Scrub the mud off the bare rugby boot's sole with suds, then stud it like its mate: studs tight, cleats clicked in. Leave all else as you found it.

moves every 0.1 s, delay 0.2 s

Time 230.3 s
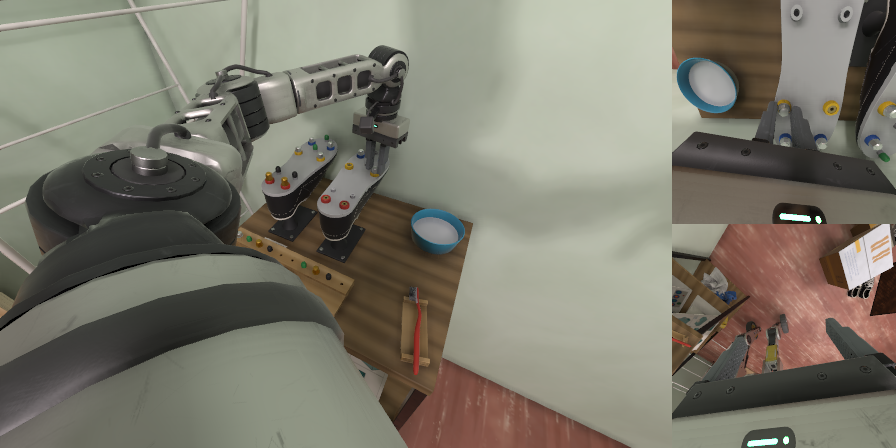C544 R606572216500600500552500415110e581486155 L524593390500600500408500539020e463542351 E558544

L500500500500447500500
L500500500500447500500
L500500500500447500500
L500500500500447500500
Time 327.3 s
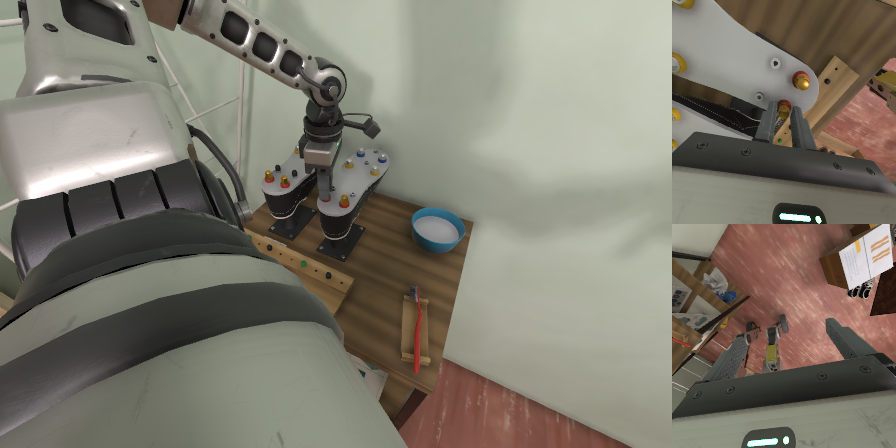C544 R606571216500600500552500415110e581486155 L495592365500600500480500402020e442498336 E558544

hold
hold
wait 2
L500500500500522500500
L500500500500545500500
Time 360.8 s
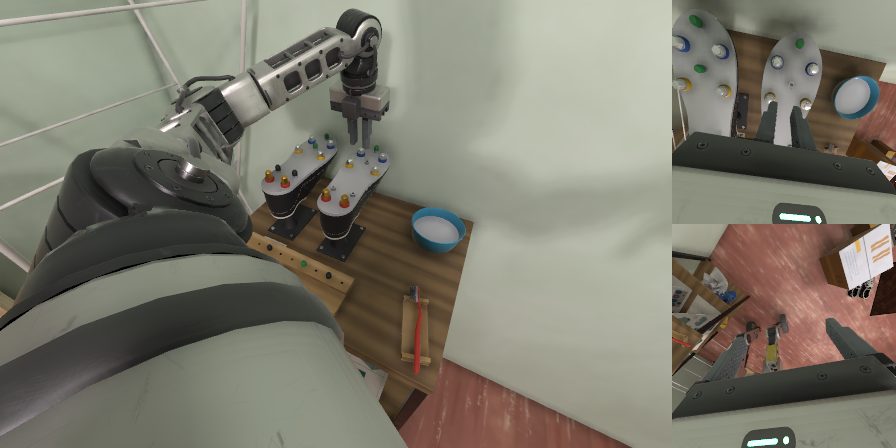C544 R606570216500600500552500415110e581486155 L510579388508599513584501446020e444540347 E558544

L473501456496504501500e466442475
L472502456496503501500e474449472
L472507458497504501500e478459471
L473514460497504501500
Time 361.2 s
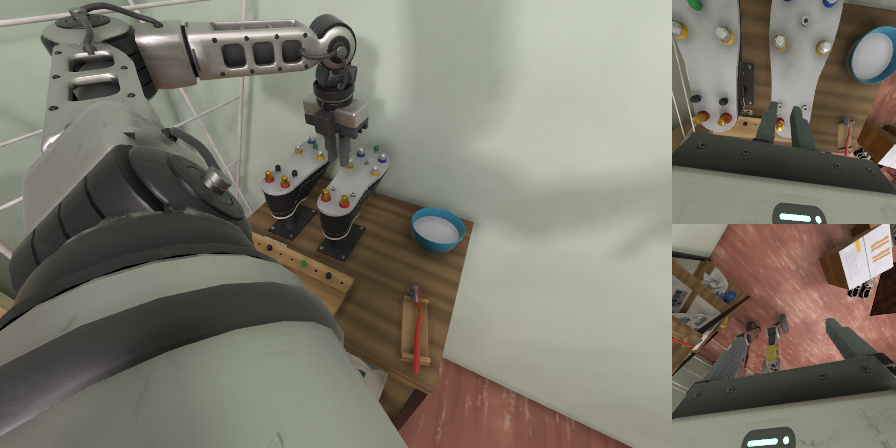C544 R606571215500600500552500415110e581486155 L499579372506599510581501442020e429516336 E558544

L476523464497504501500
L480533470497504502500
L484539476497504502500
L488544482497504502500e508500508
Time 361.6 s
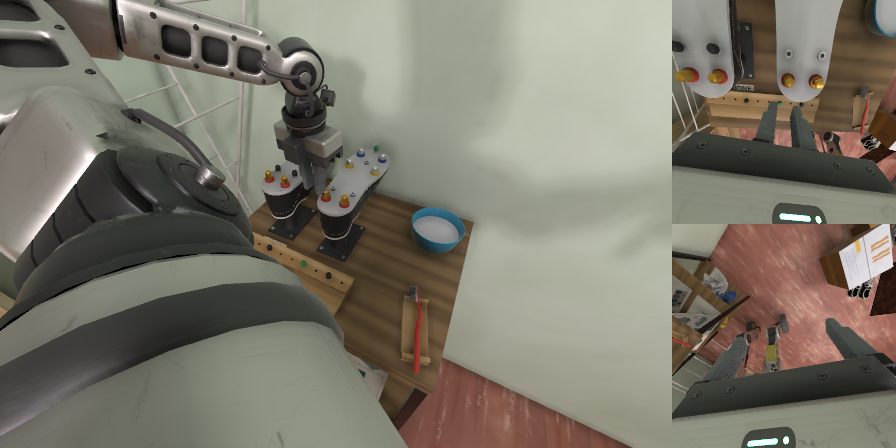C544 R606571216500600500552500415110e581486155 L488587355504600506577500437020e423506327 E558544

L491547487498504502500e511509515
L494548491498504502500
L496545495498504501500
L498539497499503501500
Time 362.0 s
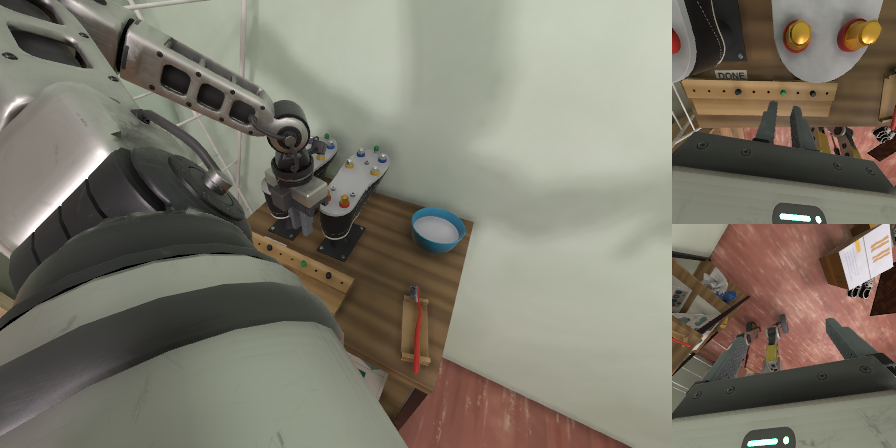C544 R606571216500600500552500415110e581486155 L483607348501600502573500432020e427510333 E558544

L499527499499502501500
L500512500
L500502500
hold
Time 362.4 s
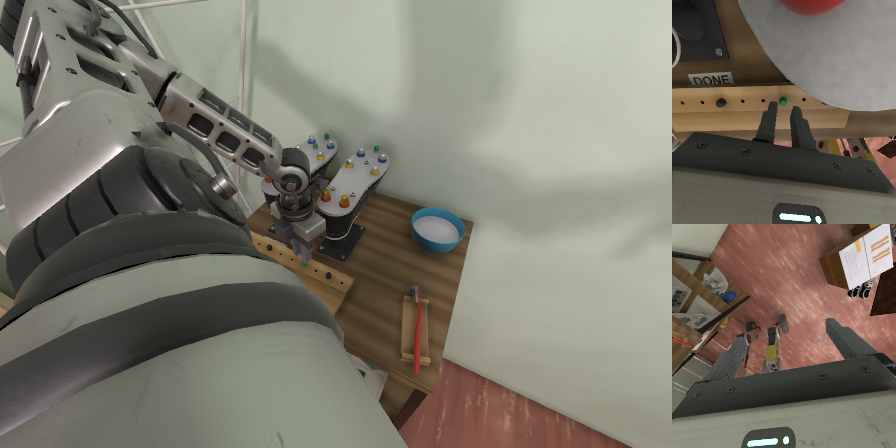C544 R606571216500600500552500415110e581486155 L482622347500600499570500429020e430518337 E558544

hold
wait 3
L500508500
L500515500
L500514500
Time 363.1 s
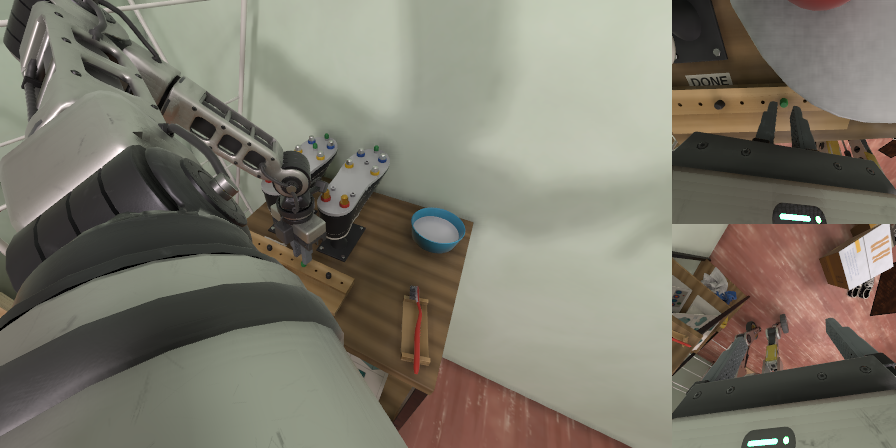C544 R606571216500600500552500415110e581486155 L482622347500600500571500429020e430518338 E558544

L500509500
L500505500
hold
hold
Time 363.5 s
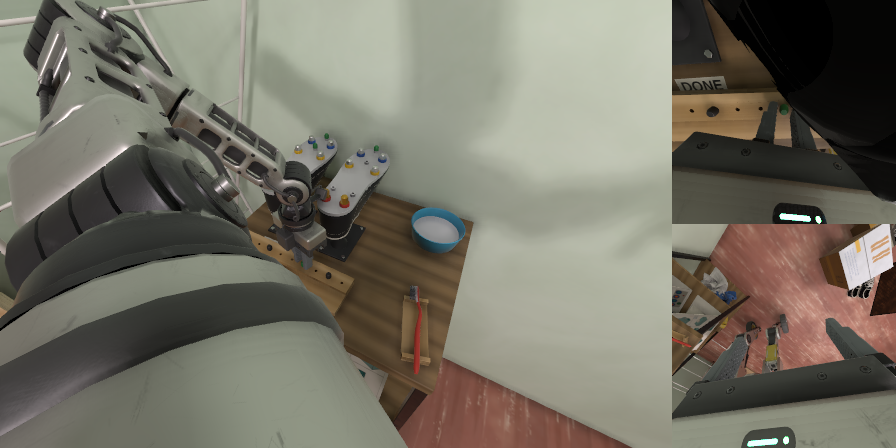C544 R606571216500600500552500415110e581486155 L482627347500600500571500429020e431522339 E558544

L500500500500500500480
hold
hold
hold
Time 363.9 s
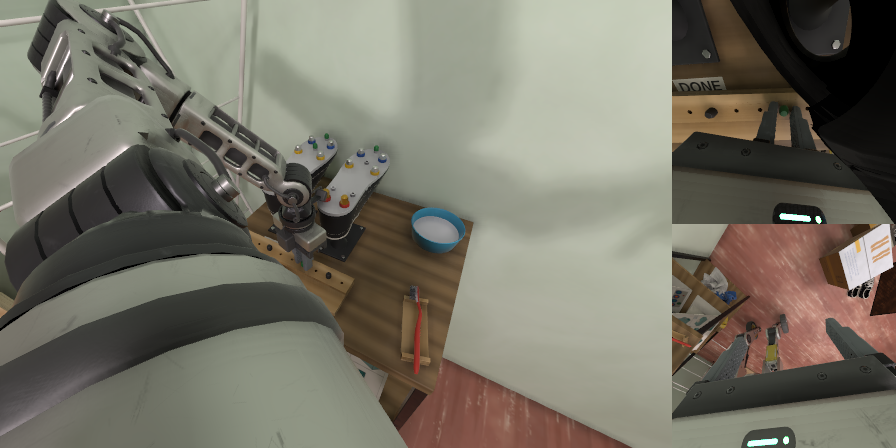C544 R606571216500600500552500415110e581486155 L482628347500600500571500429011e431522339 E558544

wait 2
L500494500
L500486500
L500472500500499500500
L500460500500497500500
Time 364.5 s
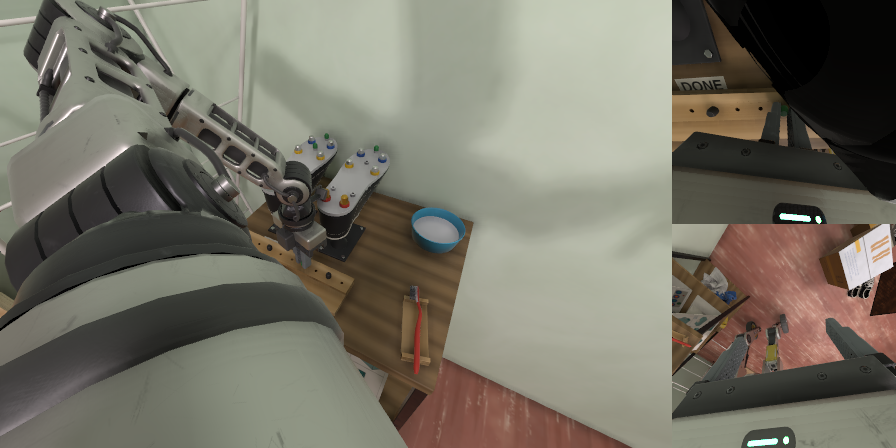C544 R606571216500600500552500415110e581486155 L482625347500600500571500429011e430520338 E558544

L502452502500497500500
L503450504500497500500
L506450508500497500500e489484483
L510452513500497500500
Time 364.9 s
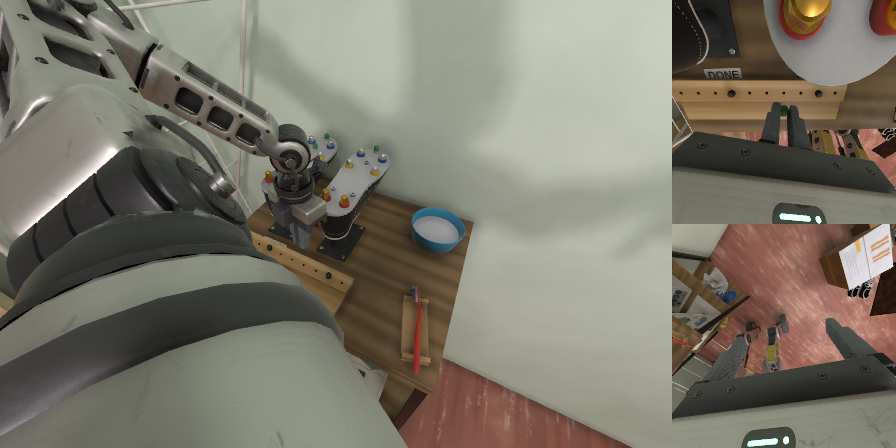C544 R606571216500600500552500415110e581486155 L483605348500600500574500432011e426507331 E558544

L515457522500497500500
L520464529499496500500
L525476536499496500500
L528487541500497500500
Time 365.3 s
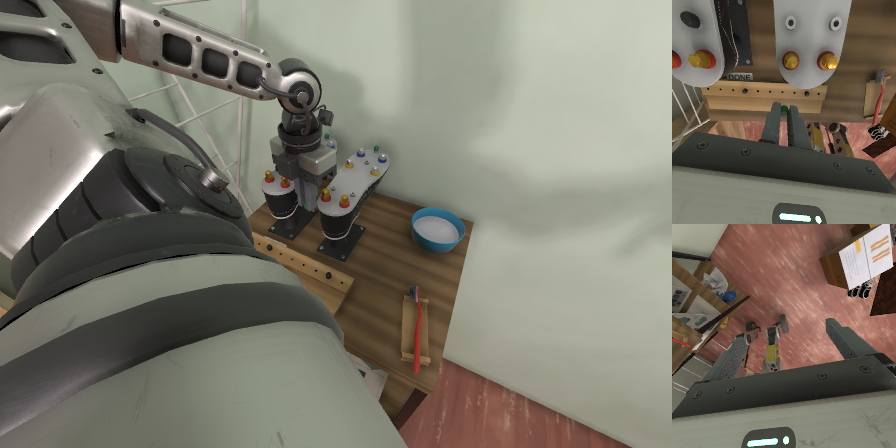C544 R606571216500600500552500415110e581486155 L490584359500600500577500437011e425508331 E558544

L530495543501497500500
L529499543501496500500
L528502543501496500500e541571524
L529503543501496500500e553559519
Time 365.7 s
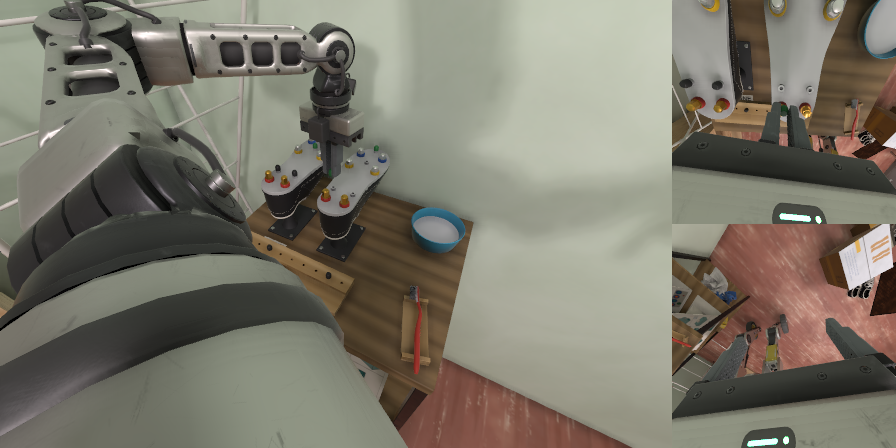C544 R606570216500600500552500415110e581486155 L502581375500600500580500440011e436530343 E558544

L532501543501497501500e558532516
L532502542500497501500e557509513
L527502536501497500500e546497509
L520504528502498500500e534494505
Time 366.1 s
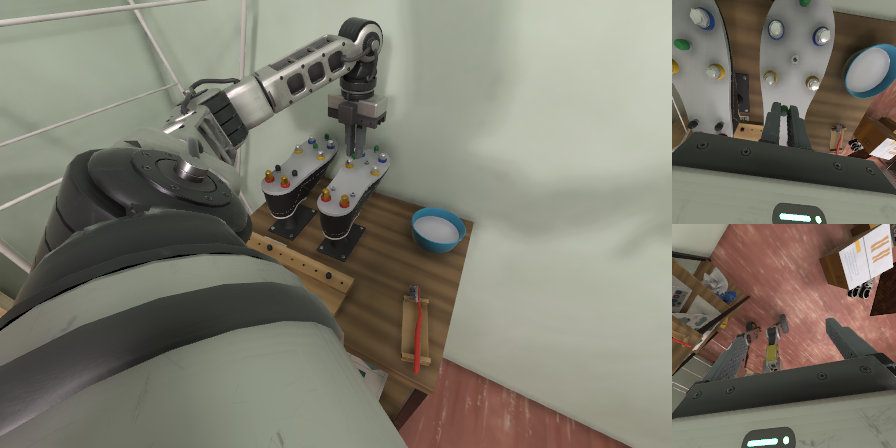C544 R606571216500600500552500415110e581486155 L515582393500600498583499444011e460546350 E558544

L511503517
hold
hold
hold
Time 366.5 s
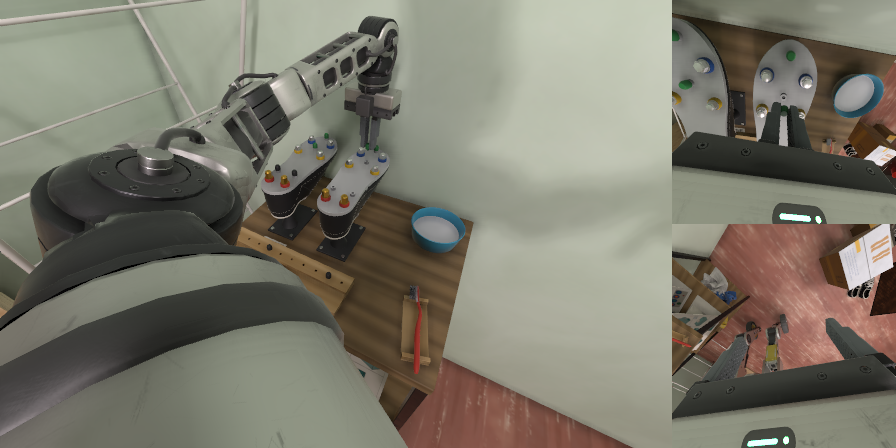C544 R606570216500600500552500415110e581486155 L520583400500600499584500446011e470544351 E558544

hold
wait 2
L500508501
L500516501
L500518501
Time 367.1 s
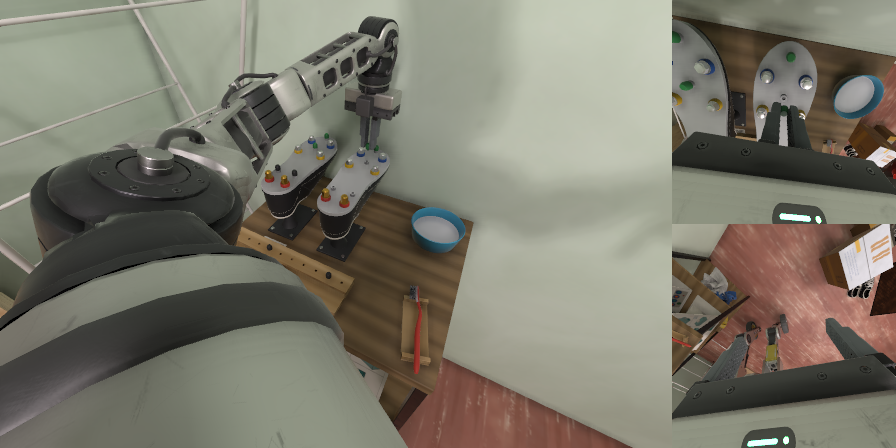C544 R606570216500600500552500415110e581486155 L520584401500600500584500446011e470545351 E558544

L500514500
L500510500
L500507500
L500505500
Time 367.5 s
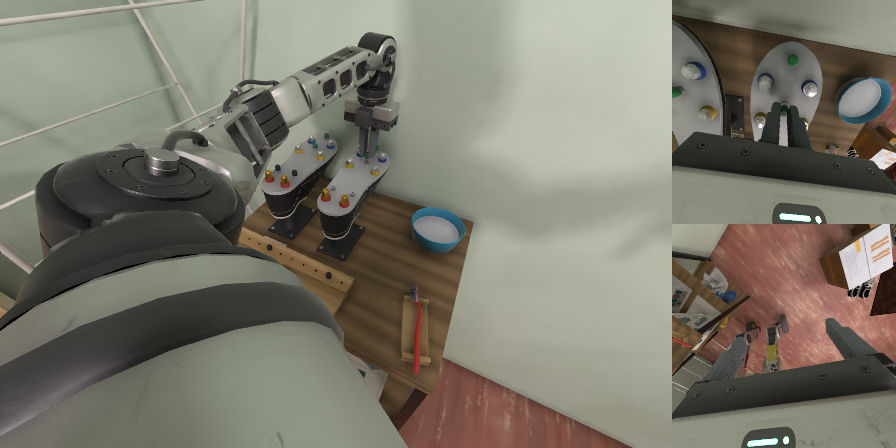C544 R606570216500600500552500415110e581486155 L520590401500600500584500446011e469547351 E558544

L500504500
hold
hold
L500505500
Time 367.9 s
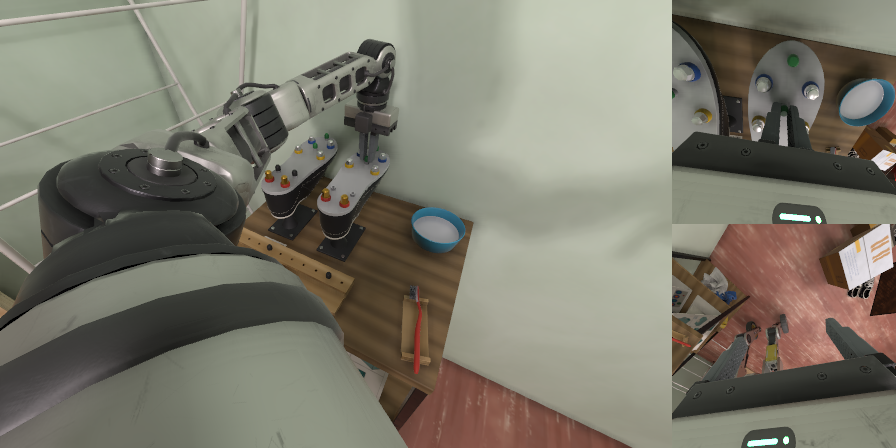C544 R606570216500600500552500415110e581486155 L520592401500600500584500446011e469547351 E558544

L500509500
L500512500
L500514500
L500516500
L500516501
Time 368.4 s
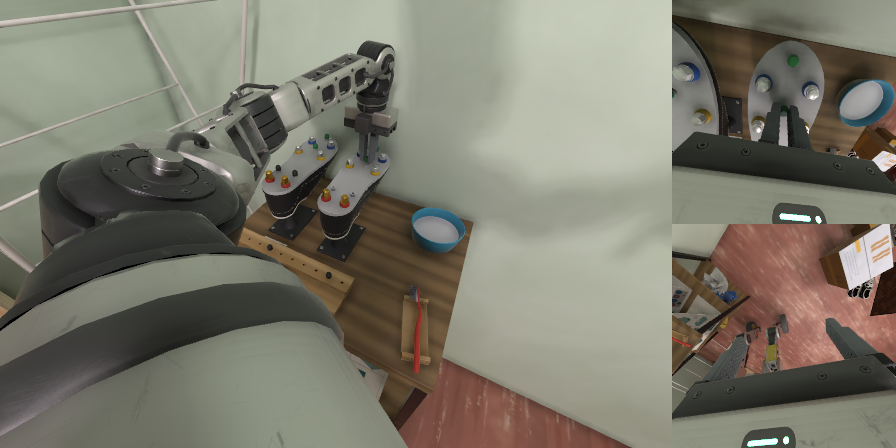C544 R606571216500600500552500415110e581486155 L521593401501600501584500446012e469548351 E558544

hold
hold
hold
L500509500
L500504500
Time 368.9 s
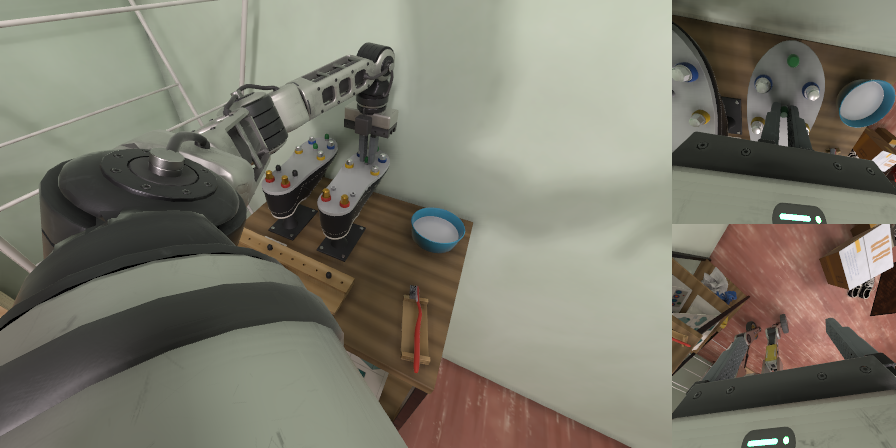C544 R606571216500600500552500415110e581486156 L521593401501600501584500446012e469548352 E558544

L500501500
L500498501
hold
hold
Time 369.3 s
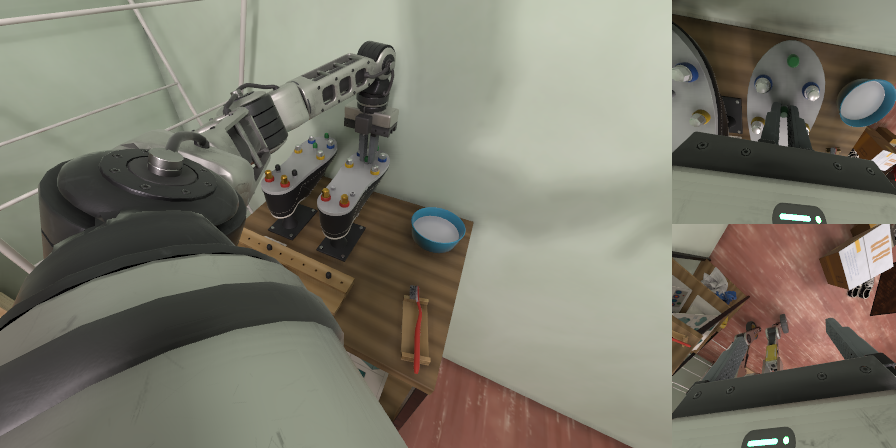C544 R606570216500600500552500415110e581486155 L520593401500600500584500446012e469547351 E558544

L500498500501500500510
L500498500501500500508
hold
hold
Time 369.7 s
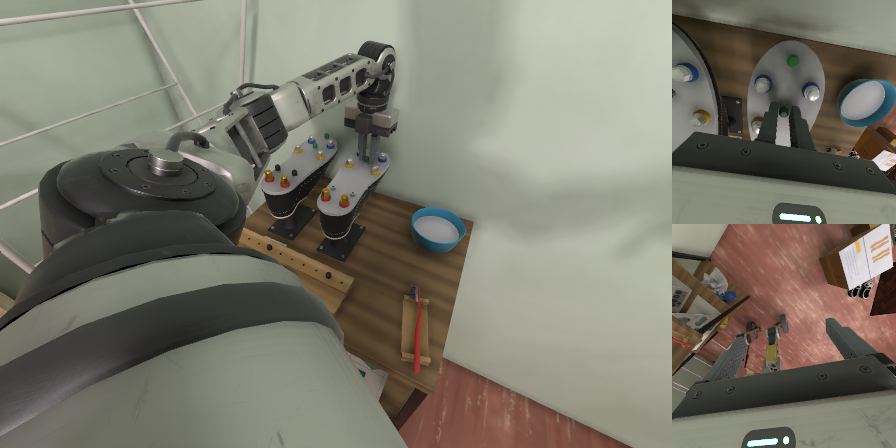C544 R606570216500600500552500415110e581486155 L520592401500600500584500446020e469547351 E558544

L500498500
L500490500
L499482498
L495483486500499500500
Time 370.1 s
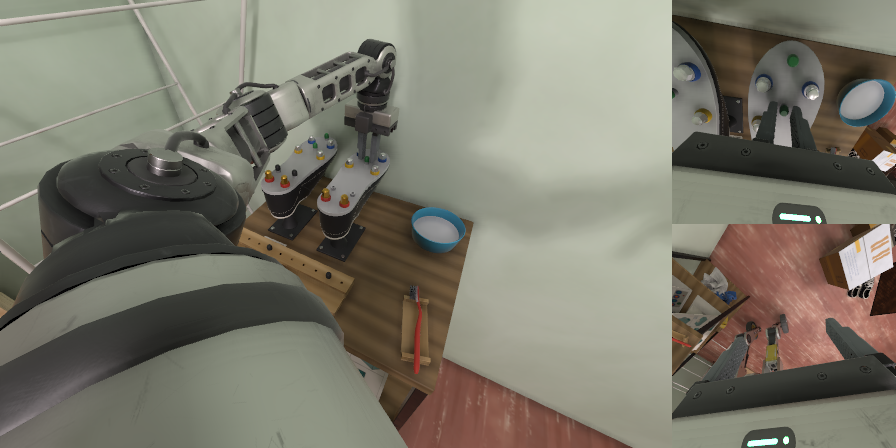C544 R606570216500600500552500415110e581486155 L520590401500600500584500446020e469547351 E558544

L489490472500498500500
L484496461499497500500
L482499454499497500500
L482500451499497500500
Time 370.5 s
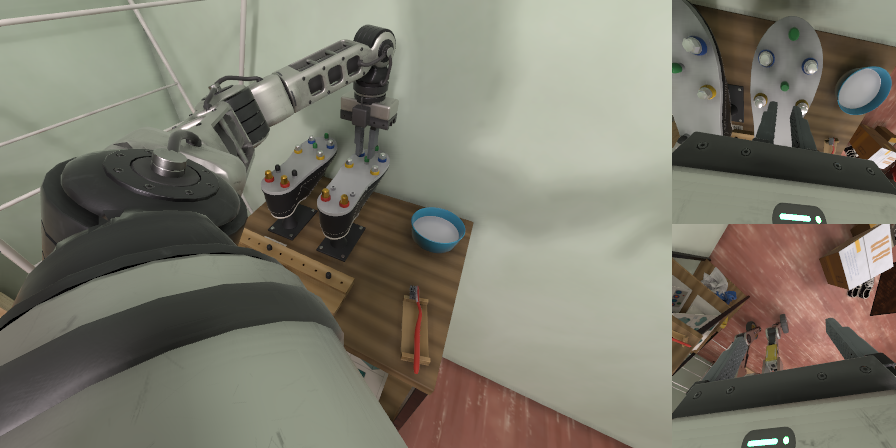C544 R606570216500600500552500415110e581486155 L516585390500600501586500448020e457545350 E558544

L482500450
L482500450499498500500
L481501450499497500500
L481501450499497500500
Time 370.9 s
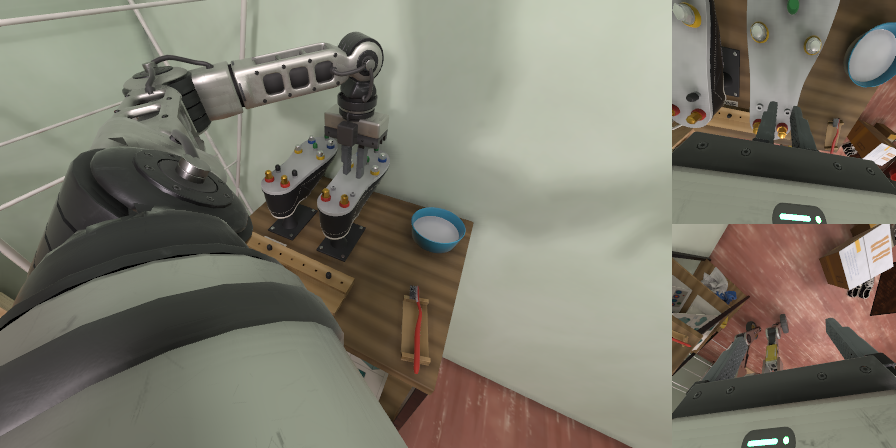C544 R606570216500600500552500415110e581486155 L508585369500600501587501451020e440535345 E558544

L482502451499497500500
L484511455499497500500
L486523461499497500500
L490536473499497500500
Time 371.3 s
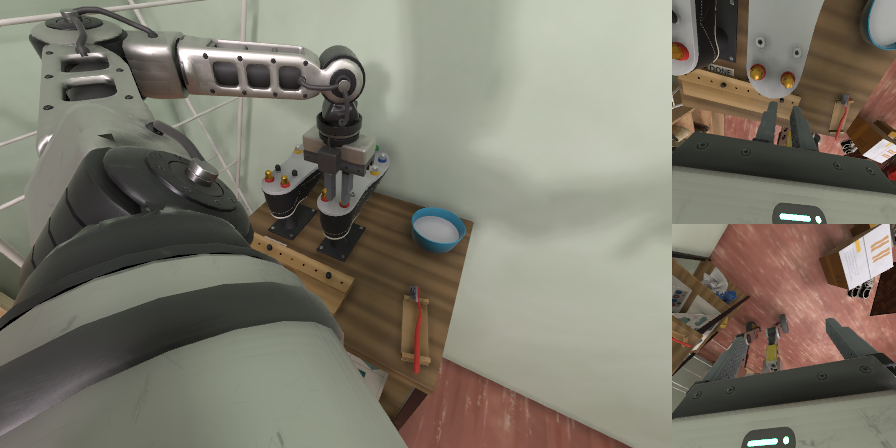C544 R606570216500600500552500415110e581486155 L500587348500600501589501455020e429522338 E558544

L494546484499497499500
L497551491499497499500
L498550495500498500500
L499544498500498500500
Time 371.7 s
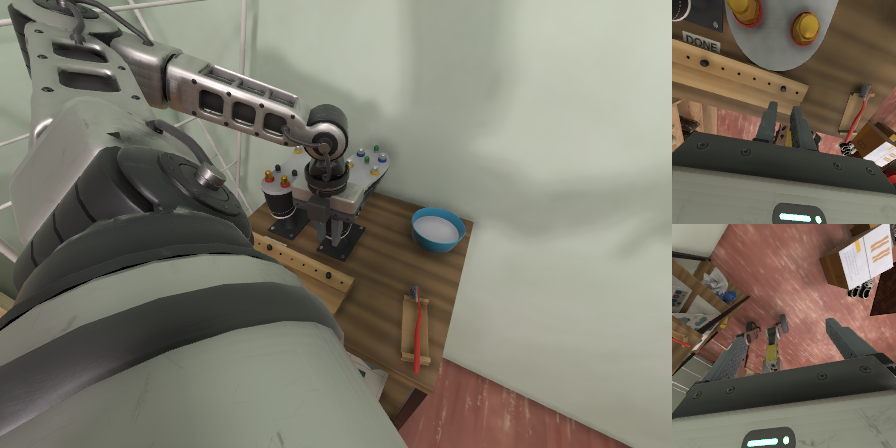C544 R606570216500600500552500415110e581486155 L496609339500600500592500460020e430522339 E558544

L499536499500498500500
L500520500
L500506500
hold
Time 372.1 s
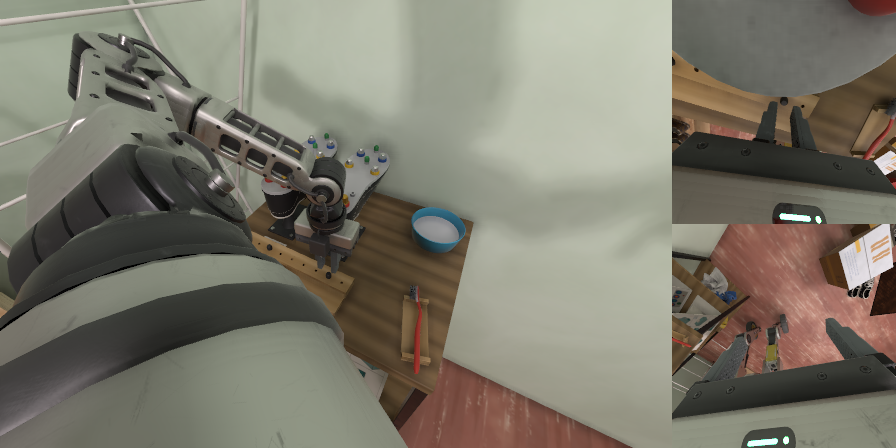C544 R606570216500600500552500415110e581486155 L496621339500600500592500462020e434530342 E558544

hold
hold
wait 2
L500508500
L500515501
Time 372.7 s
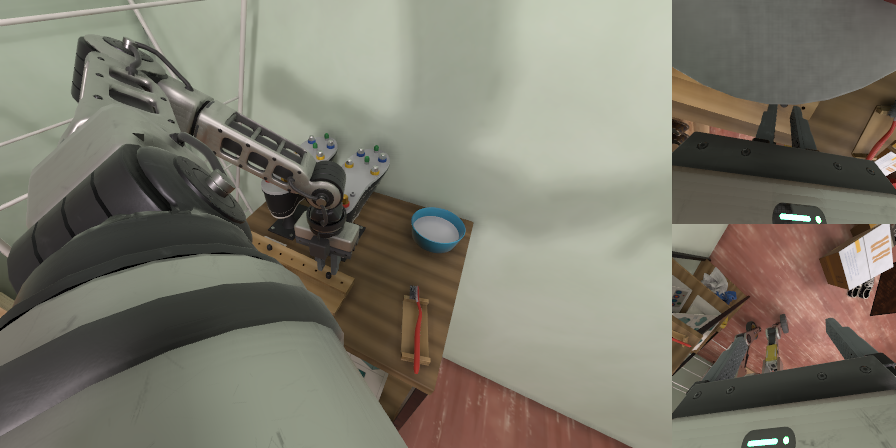C544 R606570216500600500552500415110e581486155 L496621339500600500592500461020e434530342 E558544

L500514500
L500509500
L500505500
hold
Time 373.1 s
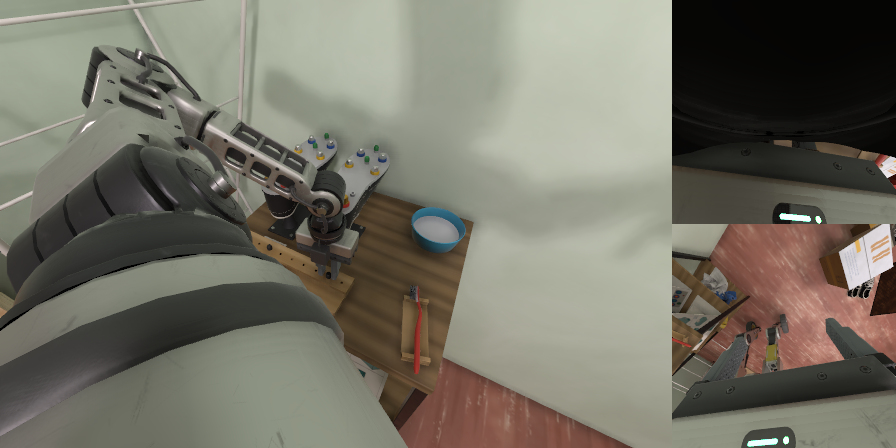C544 R606570216500600500552500415110e581486155 L496627339500600500592500461020e435533343 E558544

hold
L500500500500500500480
hold
hold
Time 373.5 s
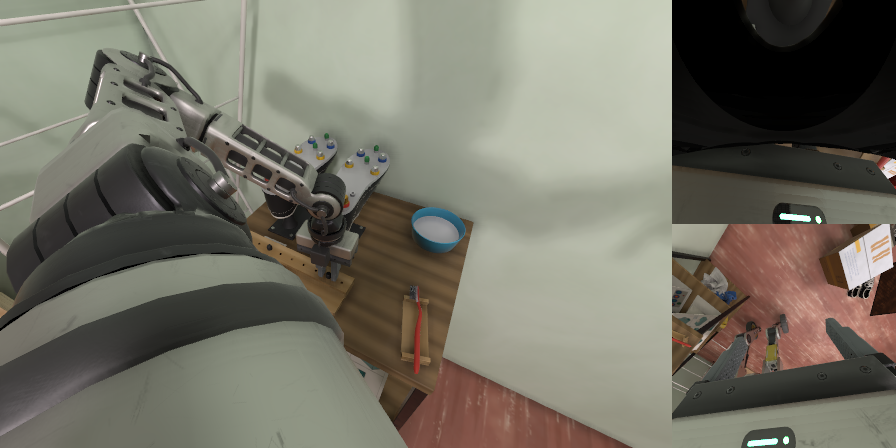C544 R606570216500600500552500415110e581486155 L496627339500600500592500462014e435533343 E558544

hold
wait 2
L500494500
L500485500
L500471500
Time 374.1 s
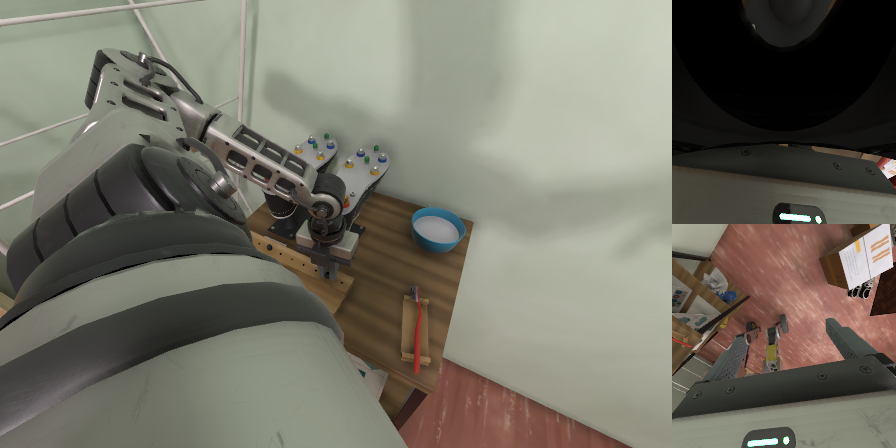C544 R606570216500600500552500415110e581486155 L496625339500600500592500461012e435533343 E558544

L501459501
L502451504
L503449506
L504449510
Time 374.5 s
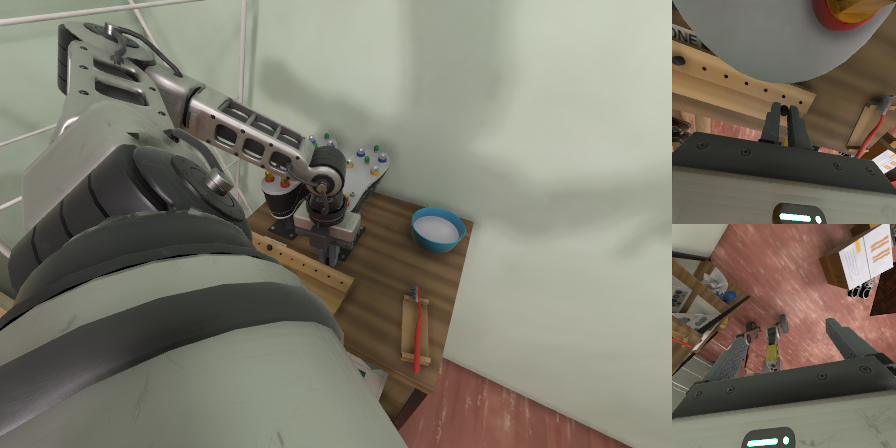C544 R606570216500600500552500415110e581486155 L497610340500600500592500462012e431524340 E558544

L507450515500499500500e494497495
L511456524
L514464533
L518478541
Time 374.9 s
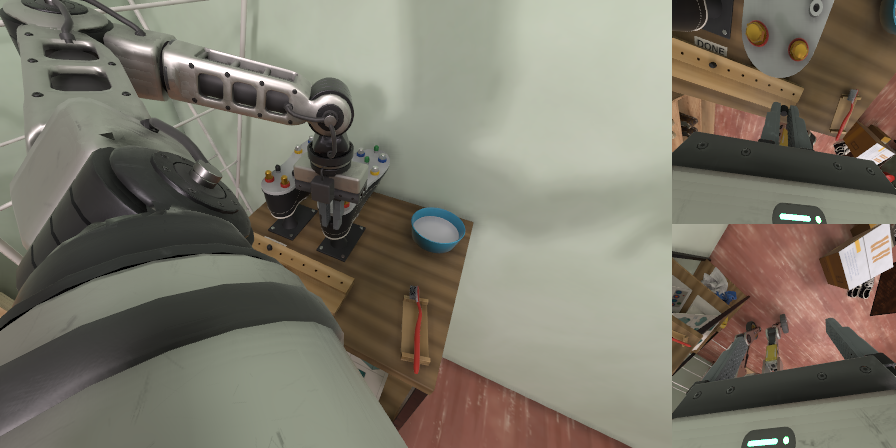C544 R606570216500600500552500415110e581486155 L500588346500600501593500462012e429521338 E558544

L521491545
L518501540
L514506531
L508505517
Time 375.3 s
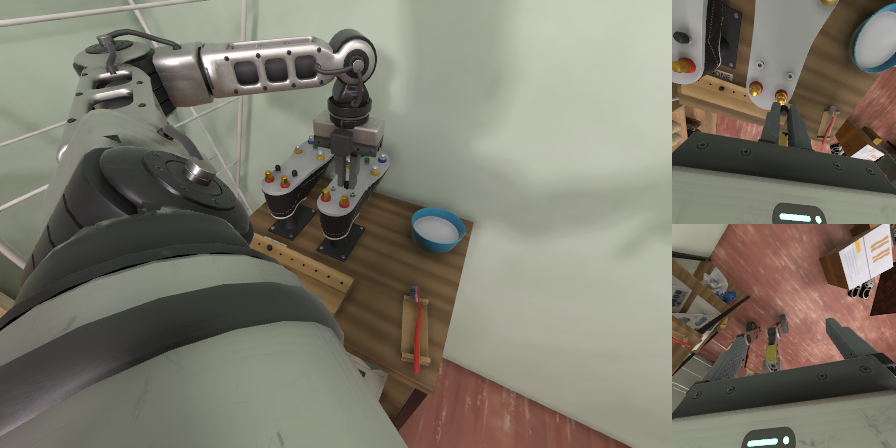C544 R606571216500600500552500415110e581486155 L508582364500600499593500462012e438533344 E558544

hold
hold
hold
hold
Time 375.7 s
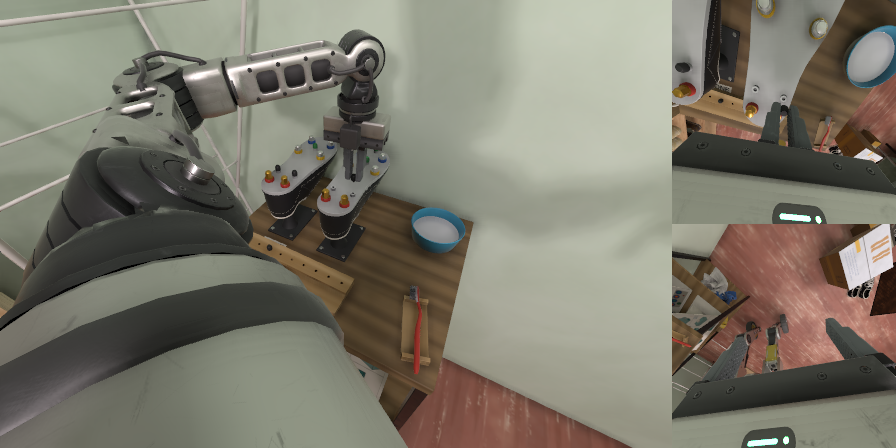C544 R606571216500600500552500415110e581486155 L510584368500600500593500462012e441537346 E558544

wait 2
L500508501
L500516501
L500517501
L499515500
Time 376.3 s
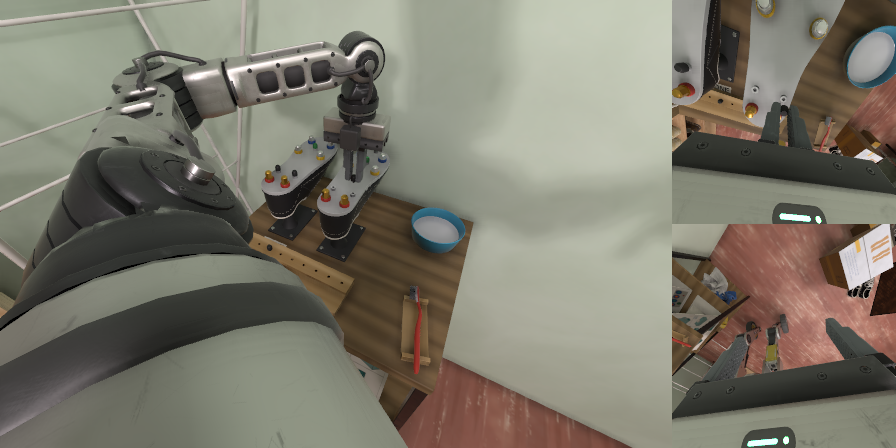C544 R606571216500600500552500415110e581486155 L510587368500600500593500462012e441537346 E558544

L500511500
L500507500
L500505500
L500504501
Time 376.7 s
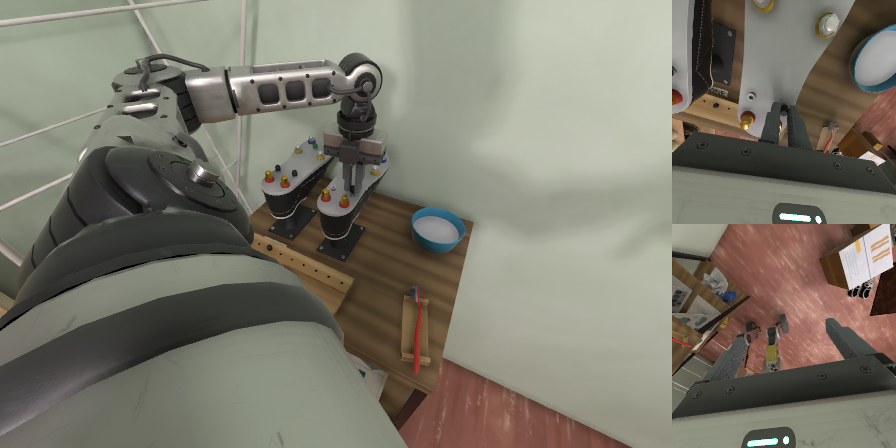C544 R606571215500600500552500415110e581486155 L510591368500600500593500462012e441537346 E558544

hold
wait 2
L500505501
L500507501
L500510501
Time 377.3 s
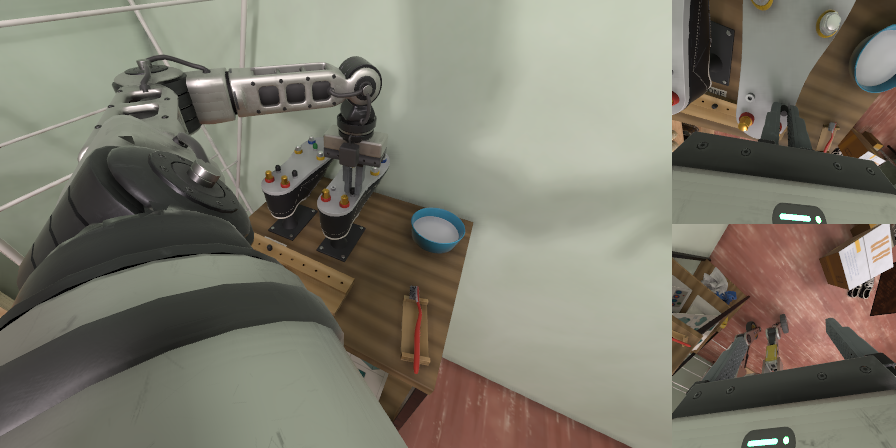C544 R606571216500600500552500415110e581486155 L510592368500600500593500462012e441537346 E558544

L500512501
L500513501
L500514501
hold
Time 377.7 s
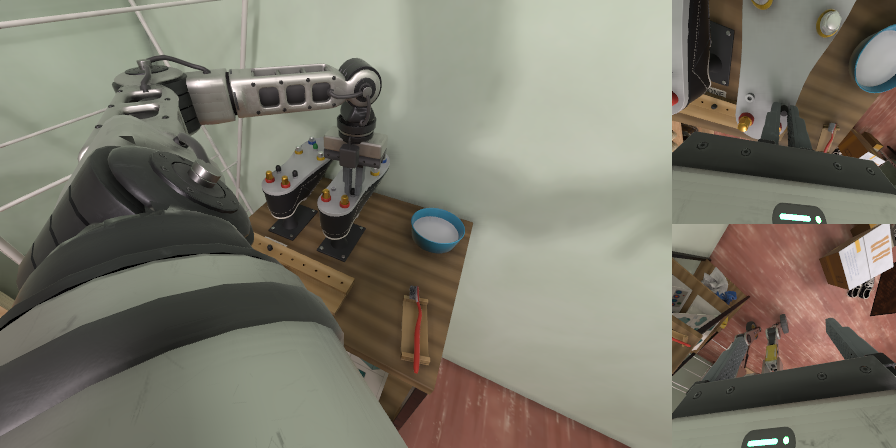C544 R606571216500600500552500415110e581486156 L510593369501600501593500462012e441537346 E558544

hold
hold
L500508501
L500504501
L500501501
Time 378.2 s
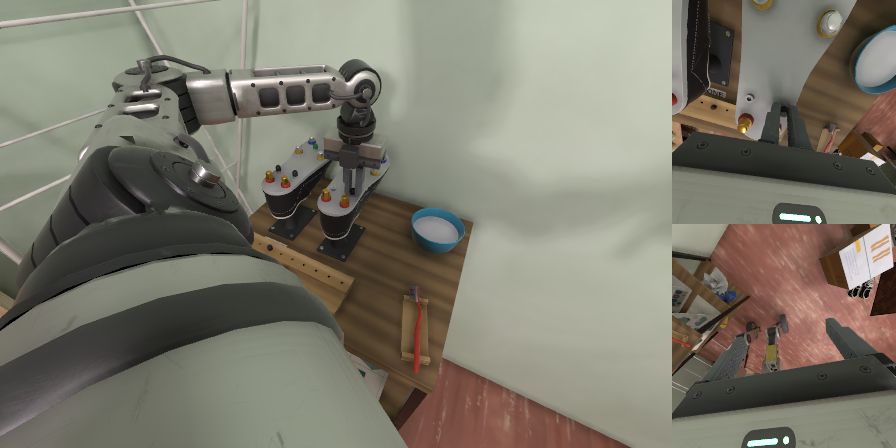C544 R606571216500600500552500415110e581486156 L510593369501600501593500462012e441537346 E558544

L500499501
L500498501
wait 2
L500498501500500500510
L500498501500500500508
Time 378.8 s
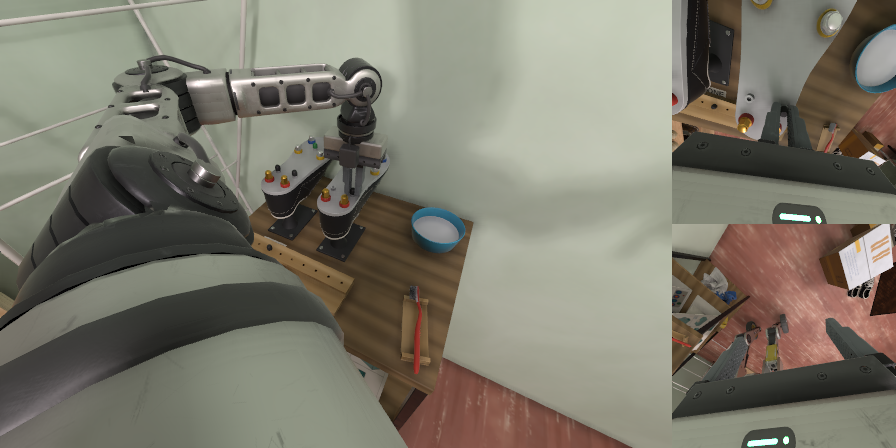C544 R606570216500600500552500415110e581486155 L510593368500600500593500462012e441537346 E558544

hold
hold
L500495499
L500485499
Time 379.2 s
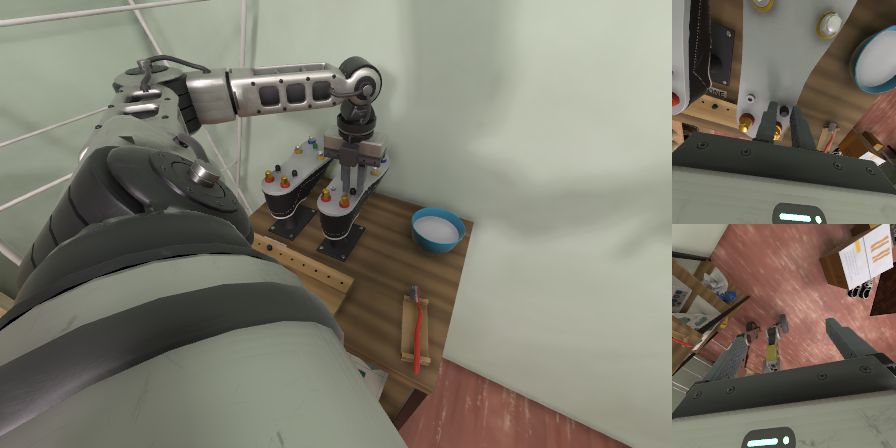C544 R606570216500600500552500415110e581486155 L510592369500600500593500462020e441537346 E558544

L492482498500499500500
L477487496500498500500
L463493493500498500500
L454497491500498500500
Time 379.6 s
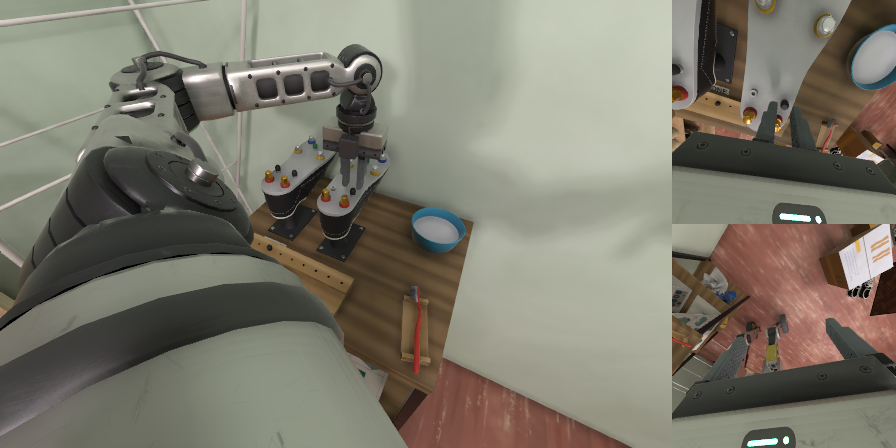C544 R606571216500600500552500415110e581486155 L507587368500600500593500463020e437532344 E558544

L450501490500498500500e468455467
L450504490500498500500
L451511490499498500500
L453519491499497500500
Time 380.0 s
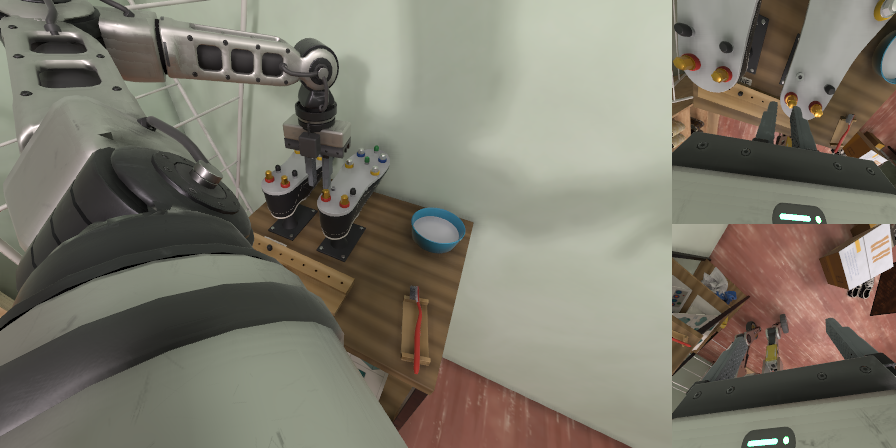C544 R606571216500600500552500415110e581486155 L487586364500600501594500466020e423512330 E558544

L459528493500497500500
L467537494500498501500
L475544495500498501500
L483548497500498500500
